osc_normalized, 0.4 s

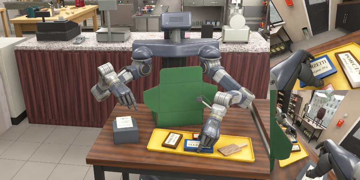R 554 -230 164, 17 38 -91, 84 42 33, 56, tips 15 -2 124, 15 95 125, 6 43 74, -10 40 66, -21 39 59. L 654 80 22, -6 -42 -91, -99 13 0, 53, tips 15 0 125, 15 -93 126, 6 -44 74, -10 -40 66, -21 -39 60. Base. Camera 1811 -98 775, -92 -8 -38, -8 100 -4

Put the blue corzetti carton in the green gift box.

[0.128, 0.488, -0.088, -0.079, 0.127, 0.375, -0.18, 0.000, 0.000, 0.000, 0.000, 0.000, 0.000, 0.000, 0.000, 0.000, 0.000, 0.000, 0.000, 0.000, 0.000, 0.000, 0.003, 0.004, 0.017, 0.000, 0.000, 0.000, -0.01, 0.001, -0.017, 0.000, 0.000, -0.013, -0.001, 0.000, 0.000, 0.000, 0.000, 0.000, 0.000, 0.000, 0.000, 0.000, 0.000, 0.000, 0.000]
